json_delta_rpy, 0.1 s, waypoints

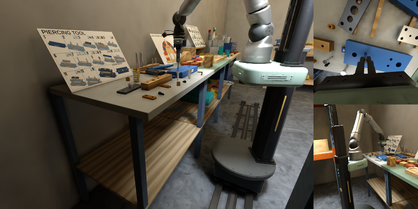R 480 25 913, 0 0 -100, -4 -100 0, 9. Base. Camera 421 1015 1020, 18 -91 -38, -98 -19 -3

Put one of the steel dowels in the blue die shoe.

{"arm": {"position": {"x": -0.1, "y": 0.0, "z": -11.3}, "rotation": {"roll": 0.1, "pitch": -0.2, "yaw": 0.5}, "grip": 0.06}, "base": {"forward": -0.3, "left": -0.6, "turn_left": 0.0}}
